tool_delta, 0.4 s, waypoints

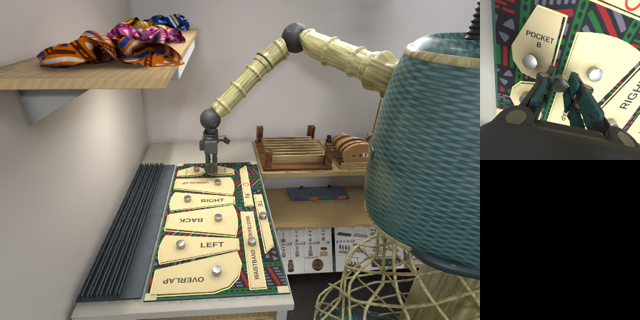R -120 653 1144, -1 100 0, 7 1 -100, 25. Base. Camera 1490, 1 47 88, 100 -1 0

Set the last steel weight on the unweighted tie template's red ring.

R615554498499501500493
